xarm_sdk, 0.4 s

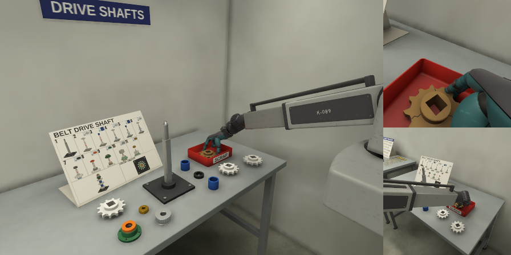R 805 -11 25, -6 36 -93, 99 14 0, 74, tips 15 3 122, 24 89 123, 6 94 123, -8 29 65, -17 31 57. Base. Camera -82 680 560, 79 -51 -33, -55 -84 -1
arm.set_servo_cartesian([805.0, -11.1, 25.1, -179.8, -21.6, 98.1])
arm.set_gripper_position(675)
arm.move_thumb(14.8, 2.9, 122.3)
arm.move_index(24.2, 89.2, 122.9)
arm.move_middle(6.1, 94.5, 123.1)
arm.move_ring(-7.7, 28.6, 64.7)
arm.move_little(-16.9, 31.0, 56.7)
base.move(0.0, 0.0, 0.0)

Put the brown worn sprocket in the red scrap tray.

arm.set_servo_cartesian([804.7, -11.0, 24.5, -179.8, -21.5, 98.2])
arm.set_gripper_position(850)
arm.move_thumb(15.1, -7.1, 122.2)
arm.move_index(23.8, 102.1, 119.5)
arm.move_middle(6.1, 103.2, 123.1)
arm.move_ring(-8.4, 29.5, 71.1)
arm.move_little(-17.0, 31.0, 62.3)
base.move(-0.2, -0.1, 0.0)
